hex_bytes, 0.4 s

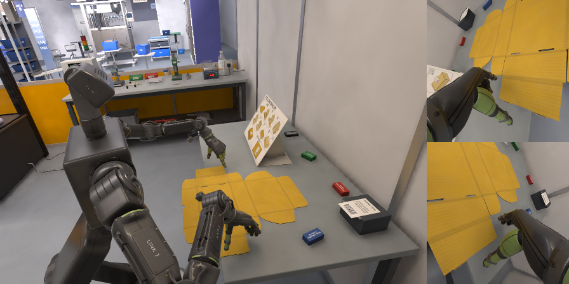R 36 697 582, 0 98 -19, 75 12 65, 96, tips 15 -12 123, 21 105 124, 5 102 126, -13 107 122, -28 104 102. L -34 697 1086, 0 98 18, -77 -12 62, 70, tips 15 12 123, 17 -102 125, 6 -43 75, -10 -40 66, -21 -39 60. Base. Camera 1530, -4 47 88, 100 8 0

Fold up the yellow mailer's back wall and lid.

6F08A87D56A18B15030008008008007FD7E38127F882D7ED800800800800800800B4A6F56F99576F1AEC41A8008008007E87DA7F4800800800800800800800800800800800800
